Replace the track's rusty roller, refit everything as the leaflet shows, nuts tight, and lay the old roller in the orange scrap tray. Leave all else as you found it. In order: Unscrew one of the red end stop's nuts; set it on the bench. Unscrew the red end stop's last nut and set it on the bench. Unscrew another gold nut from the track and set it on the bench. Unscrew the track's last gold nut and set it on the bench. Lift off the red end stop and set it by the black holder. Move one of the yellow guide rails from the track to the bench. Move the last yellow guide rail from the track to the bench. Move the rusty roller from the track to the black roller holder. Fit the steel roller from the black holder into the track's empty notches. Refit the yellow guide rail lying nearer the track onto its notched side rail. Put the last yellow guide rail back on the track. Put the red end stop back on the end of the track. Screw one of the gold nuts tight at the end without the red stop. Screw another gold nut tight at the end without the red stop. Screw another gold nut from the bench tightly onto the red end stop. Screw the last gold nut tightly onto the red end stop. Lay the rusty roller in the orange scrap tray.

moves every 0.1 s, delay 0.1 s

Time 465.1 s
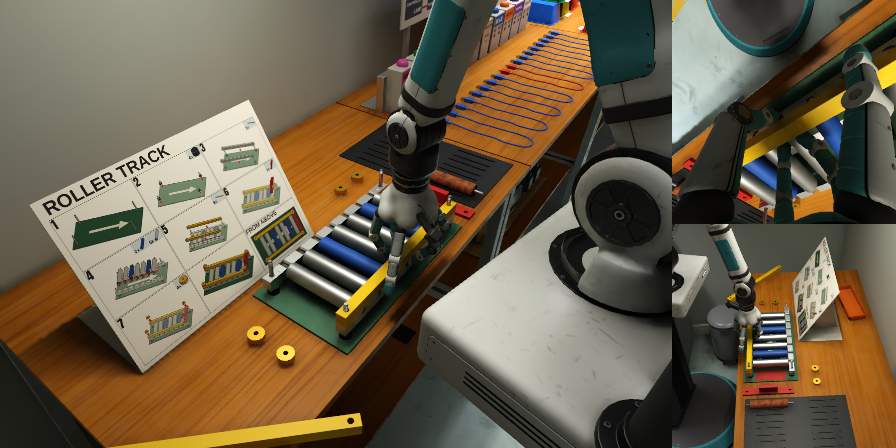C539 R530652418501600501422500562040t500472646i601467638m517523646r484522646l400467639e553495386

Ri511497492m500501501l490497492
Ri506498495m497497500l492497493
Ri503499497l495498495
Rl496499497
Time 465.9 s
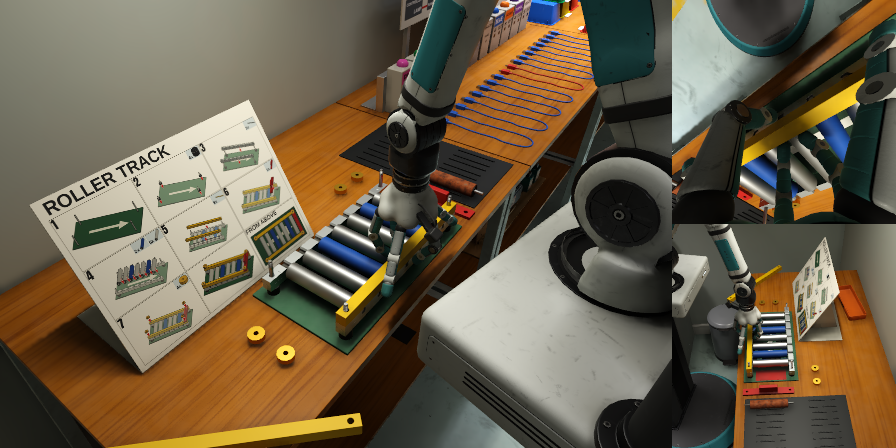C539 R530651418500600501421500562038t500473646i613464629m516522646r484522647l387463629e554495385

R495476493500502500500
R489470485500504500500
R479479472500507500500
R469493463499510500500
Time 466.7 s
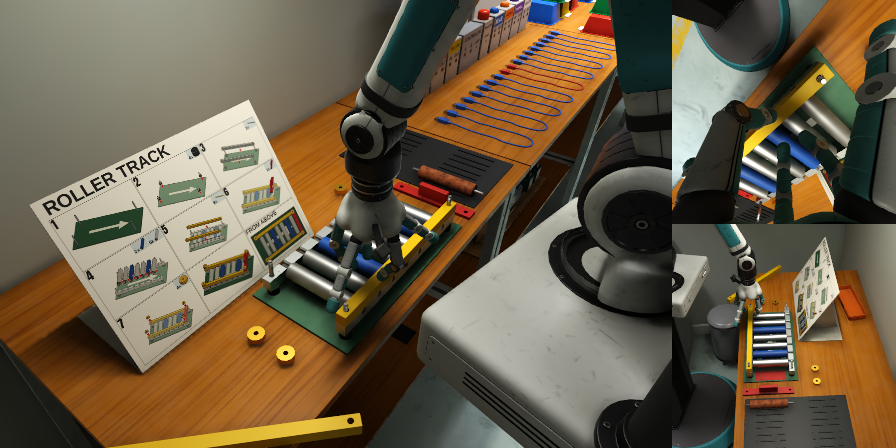C539 R509642393501600501438500578038t500473646i613464629m516522646r484522647l387463629e551490367

R464501458499511501500
R464501458499512501500
R465502458499512501500
R465502458499512501500
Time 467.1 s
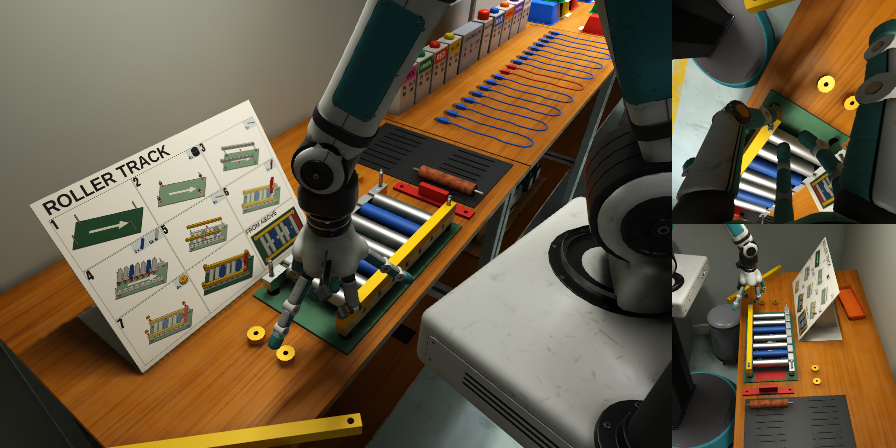C539 R494642375501600501452500588038t500473646i613464629m516522646r484522647l387463629e544492361

R464501458499512501500
R464501458499512501500
R464502458499511501500
R464502458499511501500
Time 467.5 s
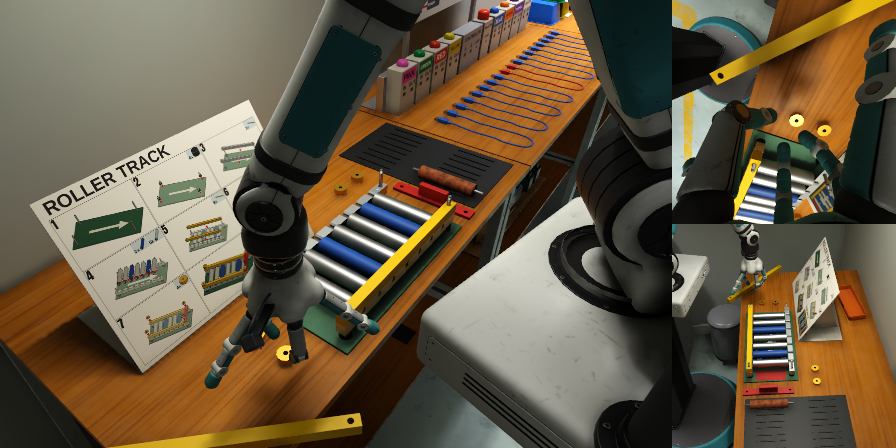C539 R478643357501600501468499595038t500473646i613464629m516522646r484522647l387463629e535496354

R465501458499512501500
R466503459499512501500
R471511466499509501500
R478520474499507501500
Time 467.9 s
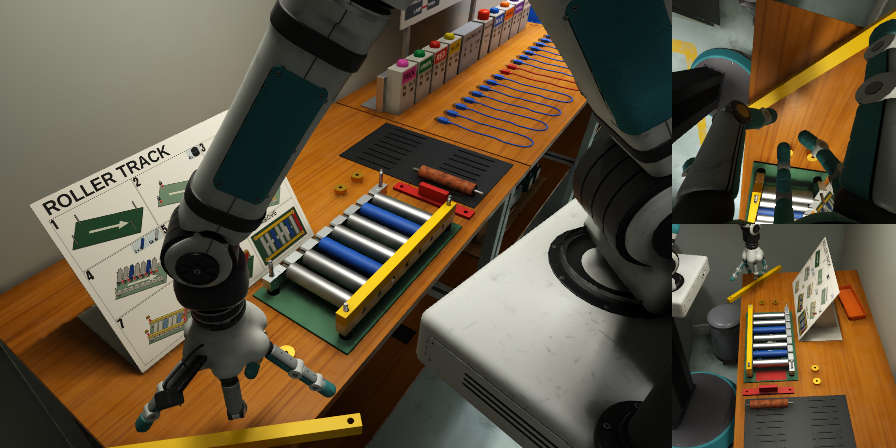C539 R464645340501600500484500599038t500473646i613464629m516522646r484522647l387463629e526502346

R488520486
R497516495
R501508500
hold
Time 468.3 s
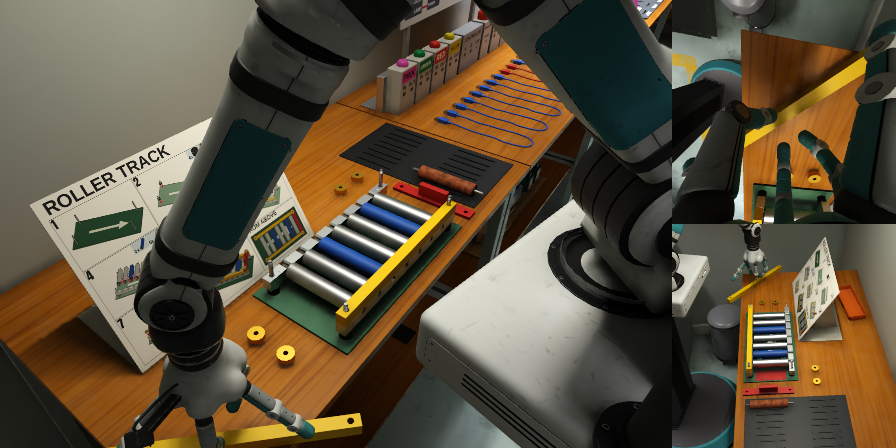C539 R461653336500600500487500599038t500473646i613464629m516522646r484522647l387463629e520507344

hold
hold
hold
hold
R501499501
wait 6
R501505501
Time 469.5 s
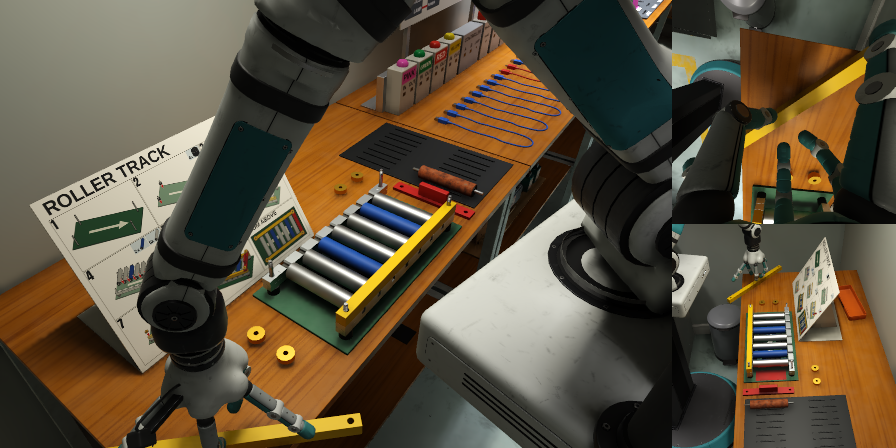C539 R461653336500600500487500599038t500473646i613464629m516522646r484522647l387463629e520507344

R500512501
R500518501
R501520500500499500500
R502517500
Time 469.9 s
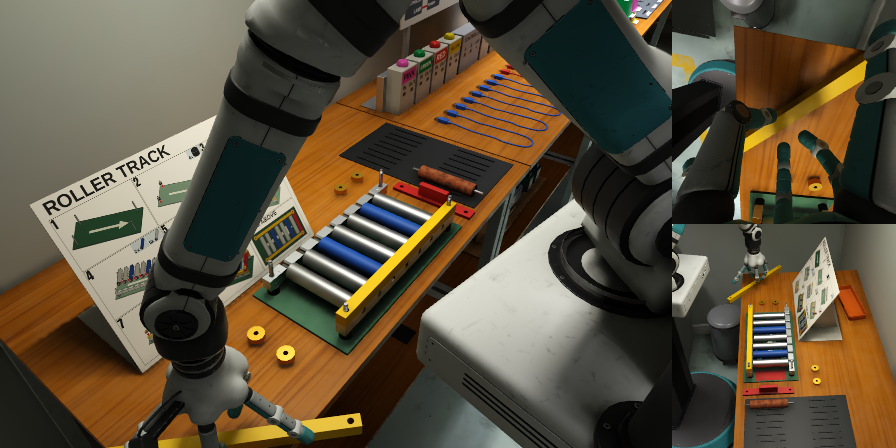C539 R460659337500600500487500599038t500473646i613464629m516522646r484522647l387463629e515511344

R501512500
hold
R501501500
hold
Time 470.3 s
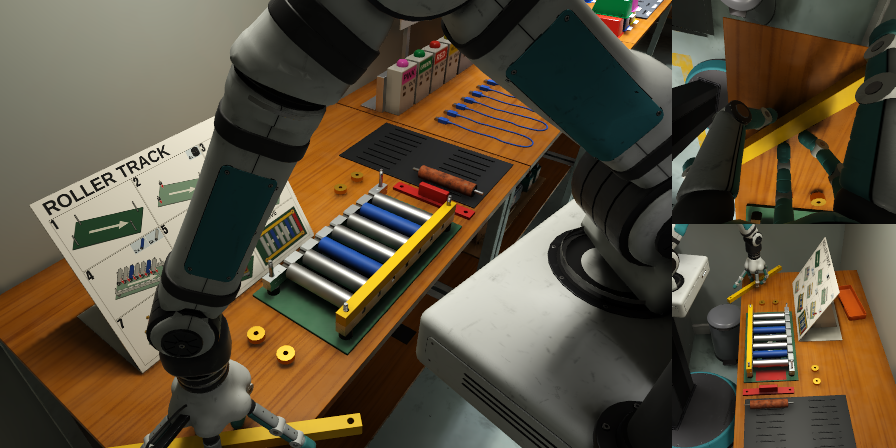C539 R460663337500600500486500599038t500473646i613464629m516522646r484522647l387463629e513513343

Rt500503500m498498500r502497500
Rt500504500m497496500r503496500
Rt500504500r503496500
Rt500504500m497496500r503496500
Rt500504500m497496500r503496500
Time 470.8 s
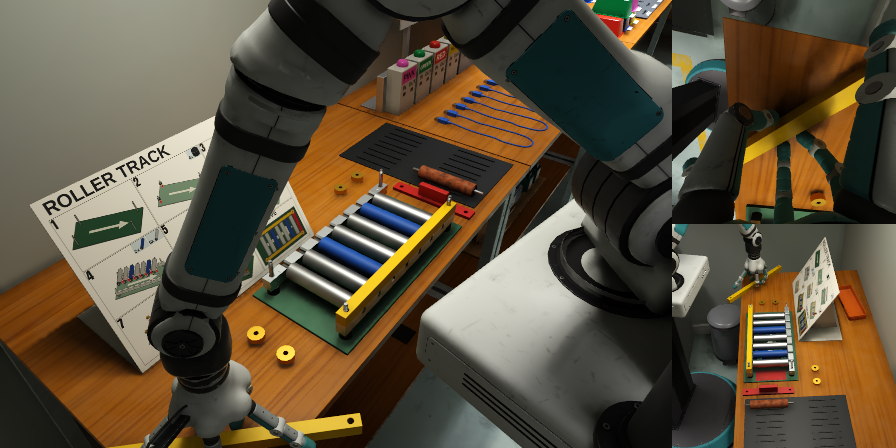C539 R460663337500600500486500599030t500477646i613464629m513519647r486518647l387463629e513513343

Rt500504500m497496500r503496500
Rt500504500m497496500r504496500
Rt500504500m497496500r504495500
Rt500501500m499499499r501498499
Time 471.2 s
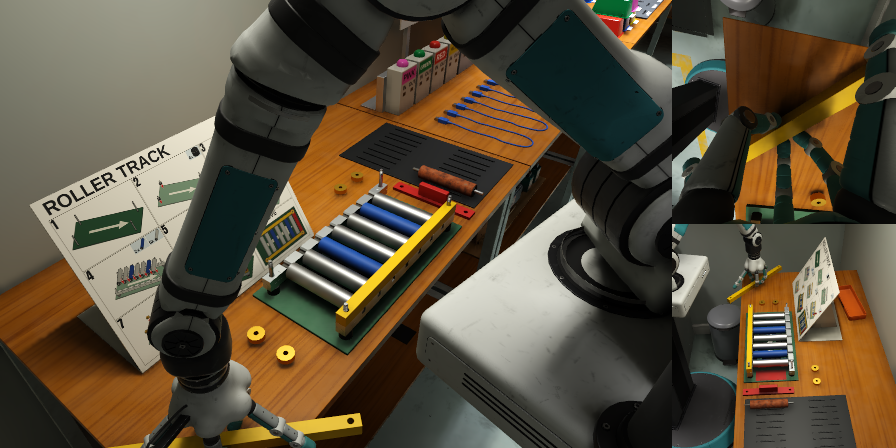C539 R460663337500600500486500599021t500481647i613464629m511515647r489515647l387463629e513513343

Rt500513492i497501503m493489493r507489492l502500502
Rt500526482i494502505m486480484r514479483l505501504
Rt500534472m482474477r518474476l507502506
Rt500532474i494502505r517475478l506502505
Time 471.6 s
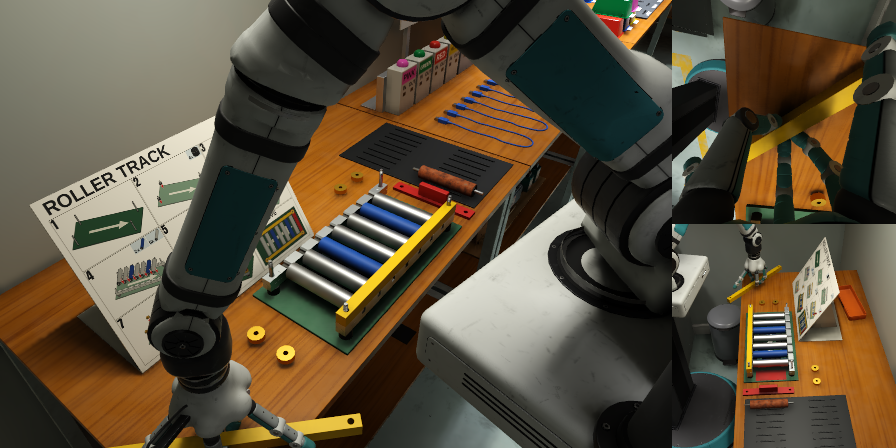C539 R460663337500600500486500599016t500483646i609465632m508513645r492513646l390464632e513514343

Rt500532474i494502505m485475479r516474478l506502505
Rt500531475i494502505l506502505
Ri494502504l506502505
Ri494502504m486474479r515473478l506502504
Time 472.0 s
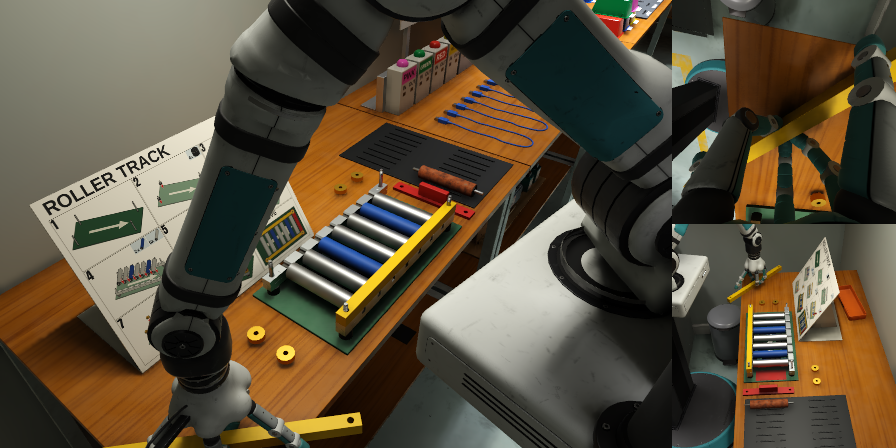C539 R460663337500600500486500599015t500484645i603467638m507513645r492513645l397466637e513513343

R501496500i493502504l503501502
R501493500i493502504r514473478
R501488500i493502504l502501501
R501484501
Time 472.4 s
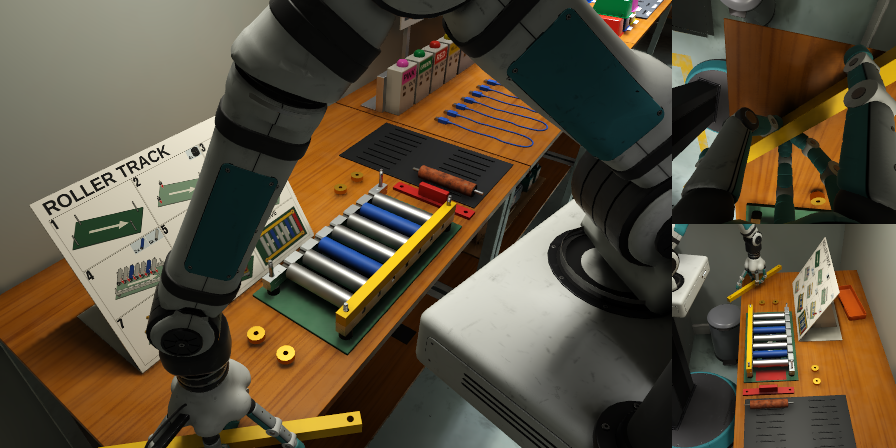C539 R460662337500600500486500599015t500484645i595469642m508513645r492513645l401468640e515512343

R502479501i496501502m487474479l503501502
R502474500i497501501l503501502
R501476500
R501483500
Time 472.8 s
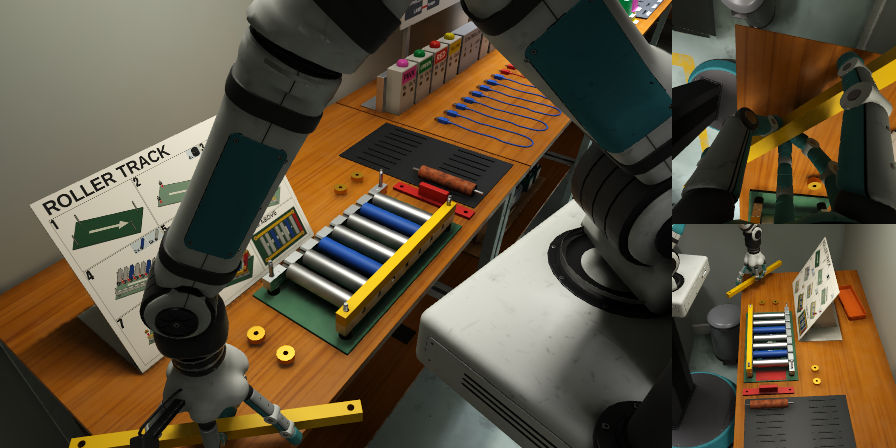C539 R460653337500600500486500599015t500484645i590471645m508513645r492513645l405469643e520506344

R501490500m487473479r513473478
hold
hold
R501498500
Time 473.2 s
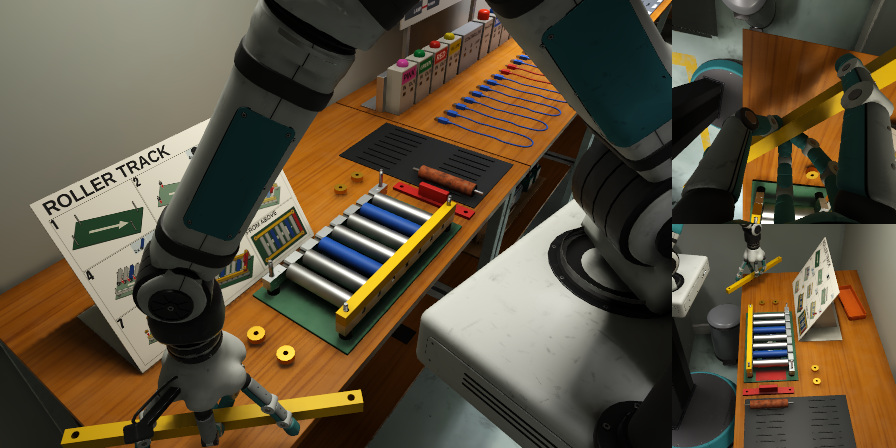C539 R460650337500600500486500599015t500484645i589471645m508513645r492513645l406469643e522505344

Rm488473479r512472478l500500499
R501495500
R501490500l501500500
R501479500l504501502
R502466501
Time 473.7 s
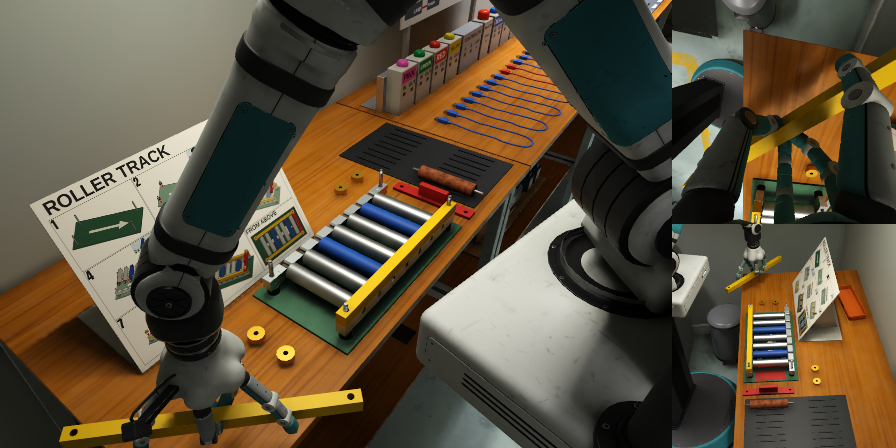C539 R460647337500600500486500599015t500484645i589471645m508513645r492513645l406469643e524503345

R506464512500498500500
R512474530500494500500
R517487544500491500500
R518494549500490500500m489472479r511472479l501501500
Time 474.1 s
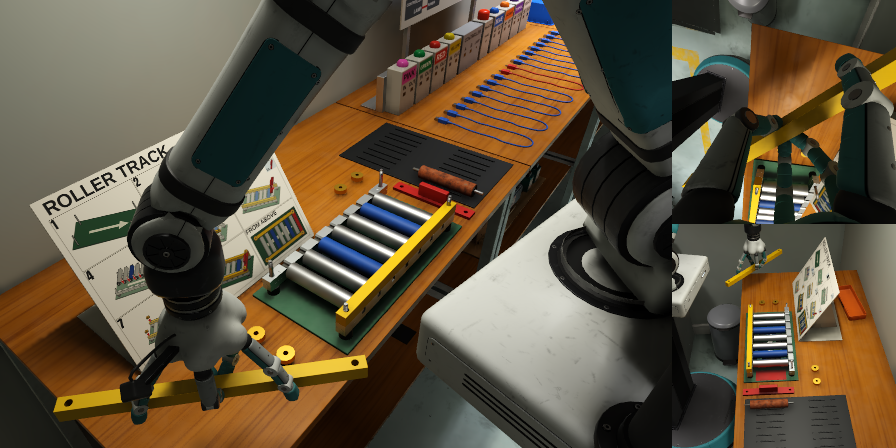C539 R463635345500600500481500598015t500484645i589471645m508513645r492513645l410470645e534496350

R519498550500489500500
R519499551501489500500
R520499551501489500500
R520499551501489500500
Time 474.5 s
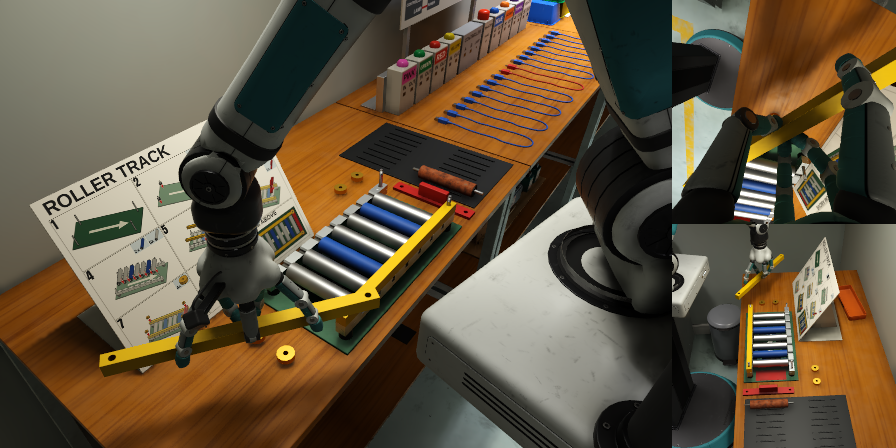C539 R471634367499600499465500594015t500484645i589471645m508513645r492513645l411471645e538494358

R520499551501489500500
R519499551501490500500m490472480
R519499550500490500500
R519499550500489500500
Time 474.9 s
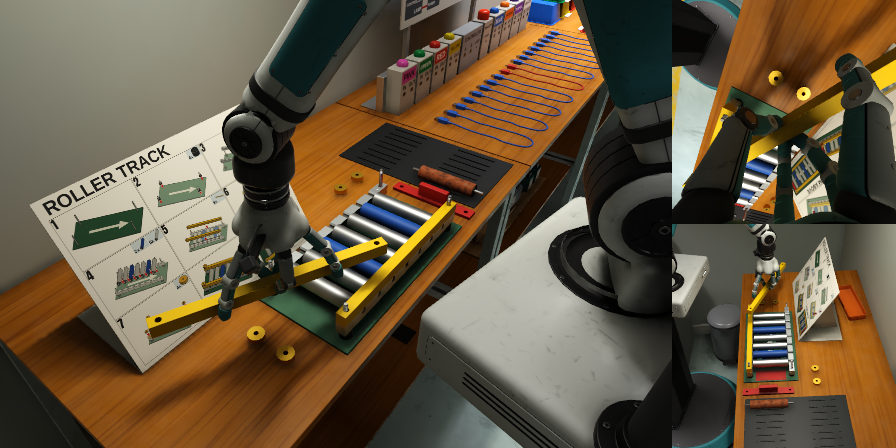C539 R479634389499600499451500587015t500484645i589471645m508513645r492513645l411471645e541494367

R519499551501489500500
R519499551501489500500t500532475m491472480r510472480
R519499551501490500500
R520499551501490500500
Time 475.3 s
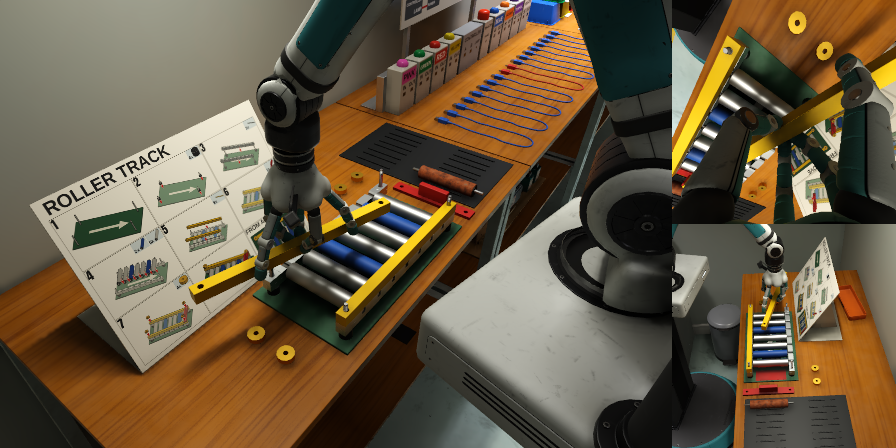C539 R486634411499600499437500578015t500484645i589471645m508513645r492513645l411471645e543495376

R519499551501489500500
R519498550501489500500
R518501547501490499500
R516506542501492499500
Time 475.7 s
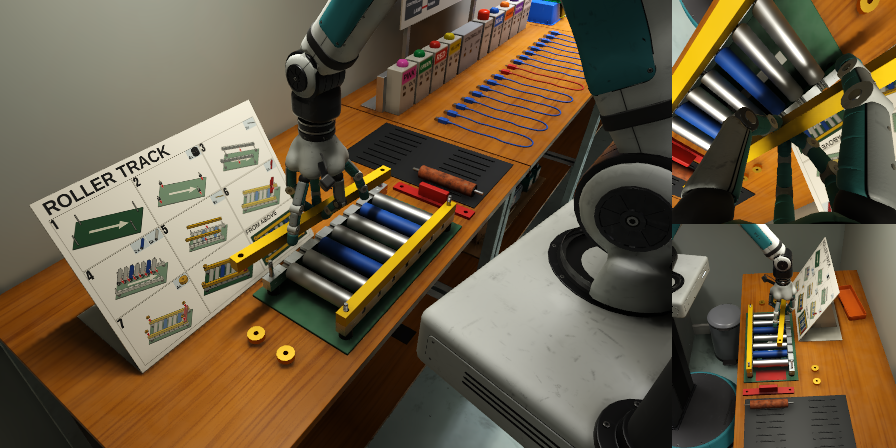C539 R494634432499600499426500567015t500484645i589471645m508513645r492513645l411471645e545498385

R512510530500494500500
R507512514r509472480
R503509504501499500500
R501504500
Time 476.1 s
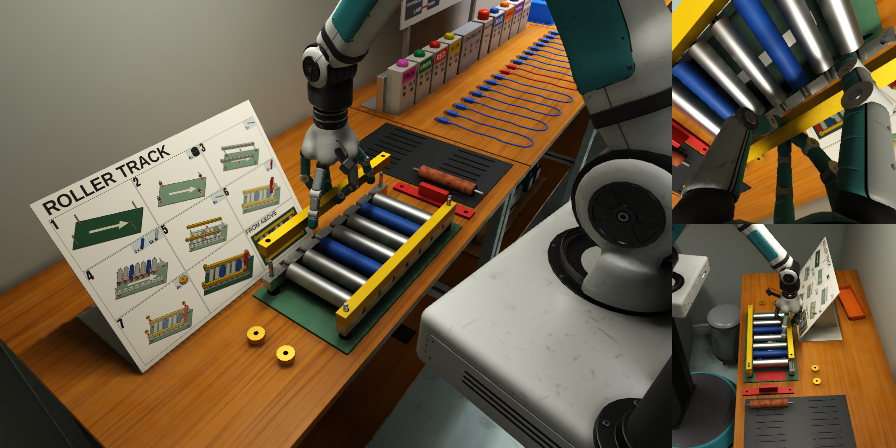C539 R498639443500600498421501561015t500483645i589471645m508513645r492512645l411471645e544502391

hold
Rm492472480r508472480
hold
R501499500500499500500
R499500500500498501500
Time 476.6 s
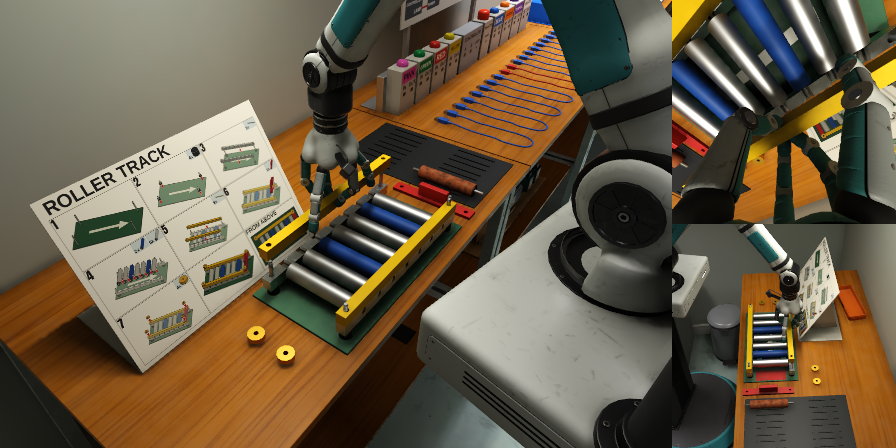C539 R497640443500600499421500561015t500483645i589471645m508512645r491512645l411471645e543502392

R499501500
R501500499500500500500
R503499499500501500500
Rt500532474m493472481r508472481
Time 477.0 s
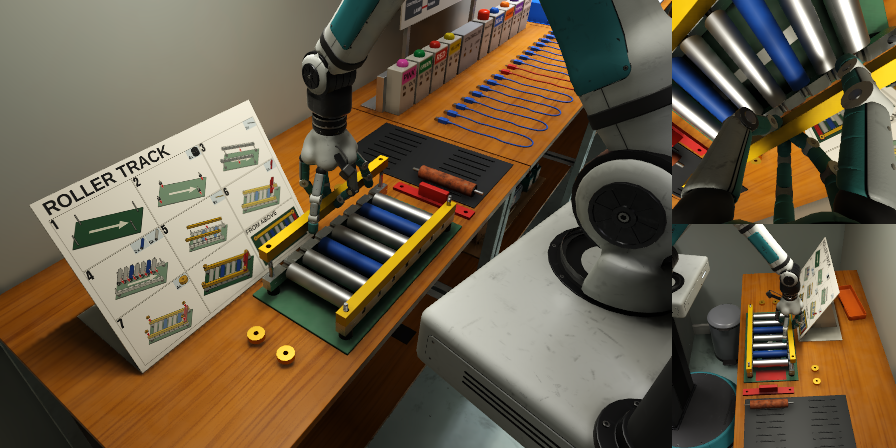C539 R497640443499600499420500560015t500483645i589471645m508512645r491512645l411471645e543502392

hold
hold
R501499502499499500500
R500499502
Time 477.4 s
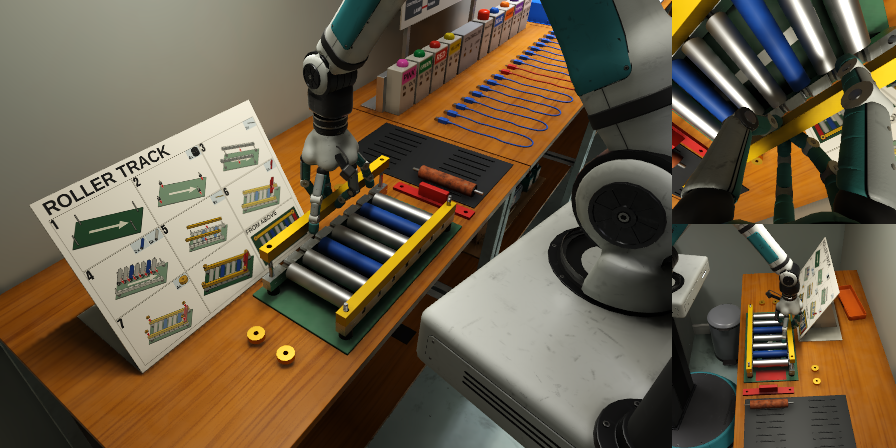C539 R497640443499600499420500560015t500483645i589471645m508512645r492512645l411471645e543503392

hold
R501498499500501501500r507472481
R502498499
hold
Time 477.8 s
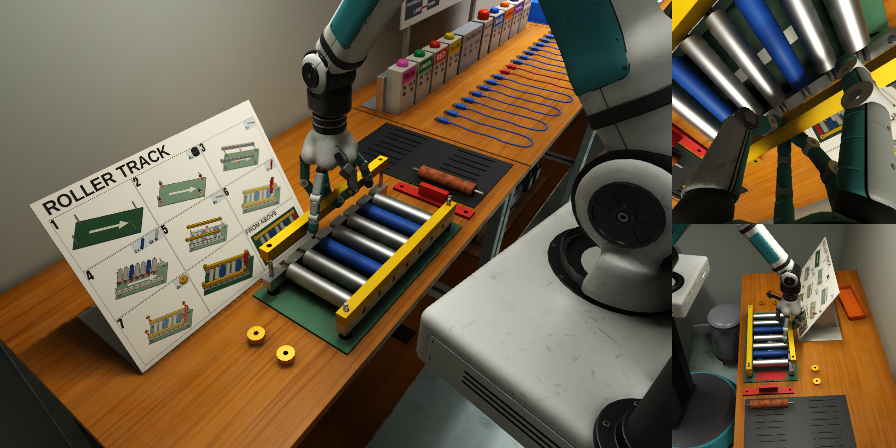C539 R497640443499600498420500560015t500483645i589471645m508512645r491512645l411471645e543503392

hold
hold
R501501499
R502503499
R502505499m494472481r506472481
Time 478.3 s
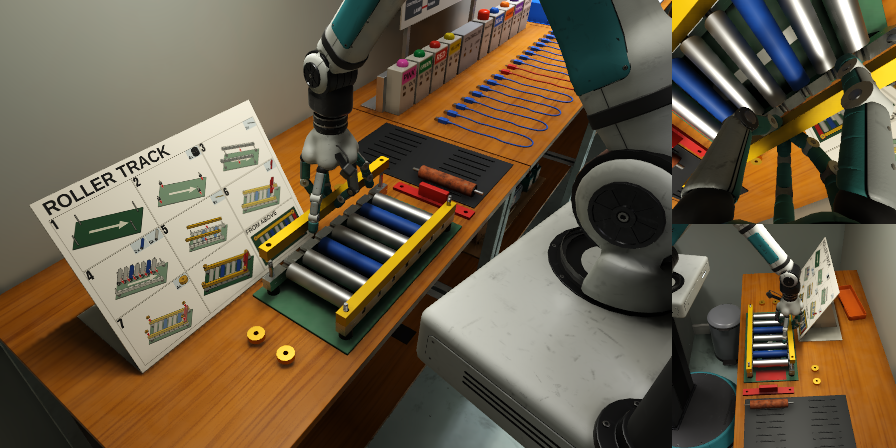C539 R497641443499600498420500560015t500483645i589471645m508512645r491512645l411471645e543503393

R502504500
R501502500
hold
hold
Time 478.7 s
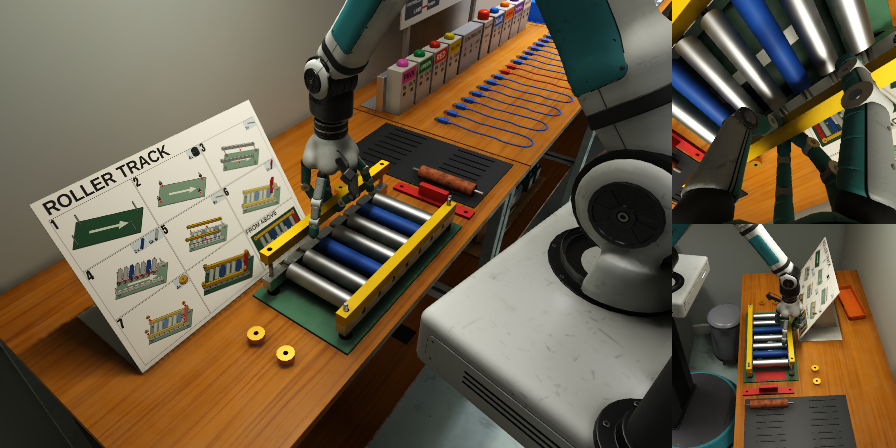C539 R497643443499600498420500560015t500483645i589471645m508512645r491512645l411471645e542504393

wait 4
R502500500t500533474m495472482r505472482
R502502500
R501504500
R501504500
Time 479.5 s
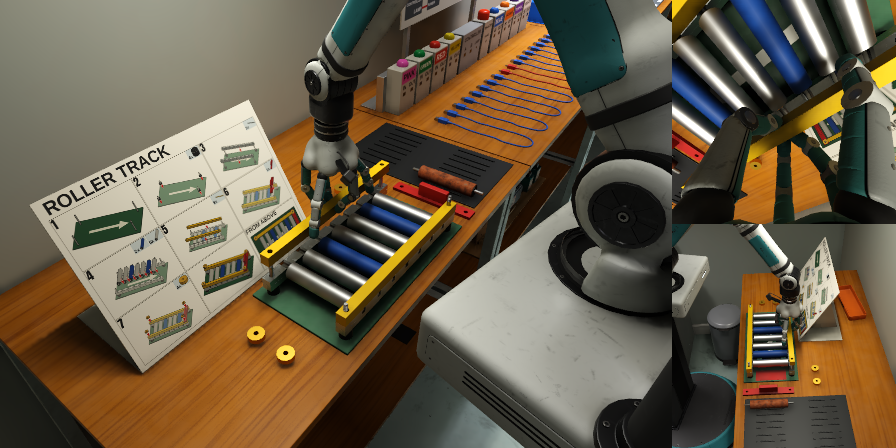C539 R497644443499600498420500560015t500483645i589471645m509512645r491512645l411471645e542504394

hold
hold
hold
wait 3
R501501500
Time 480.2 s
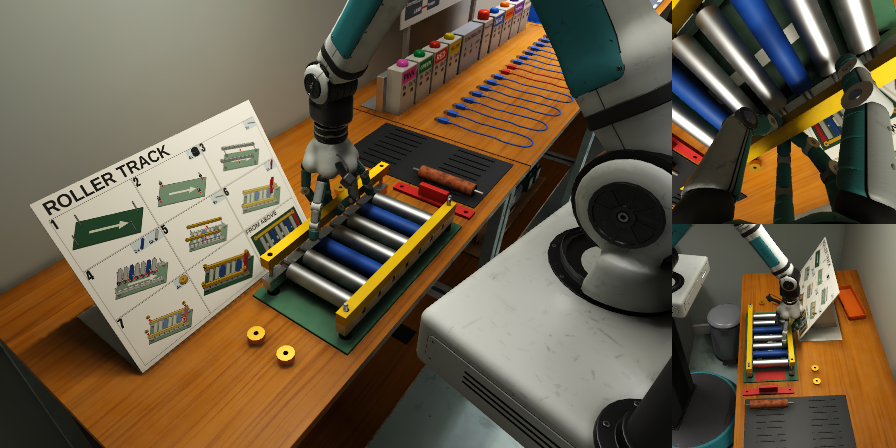C539 R497645443499600498420500560015t500483645i589471645m509512645r491512645l411471645e542505394

R501503500
hold
R502500501
Rt500533473m496472482r504472482
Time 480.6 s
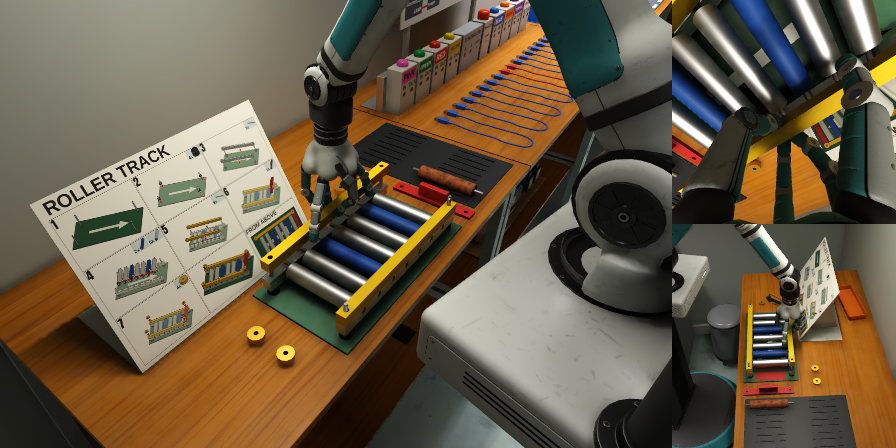C539 R497646443499600498420500560015t500483645i589471645m509512645r491512645l411471645e541505395

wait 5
R501500501
R501500502
Rr503472483
R501500501
R501501500
R501501499
R502501499
R503501499499500501500
R504501500
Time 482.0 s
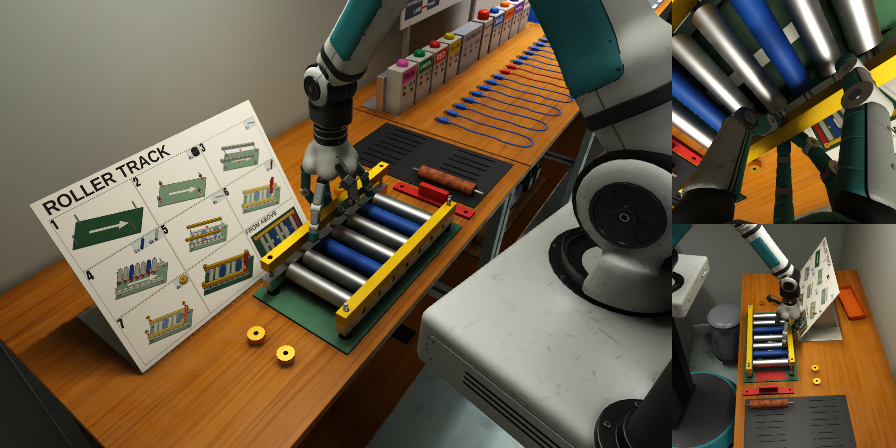C539 R497646443499600498420500560015t500483645i589471645m509512645r491512645l411471645e541505395

R504501501
R503501502500500500500
hold
R502501502
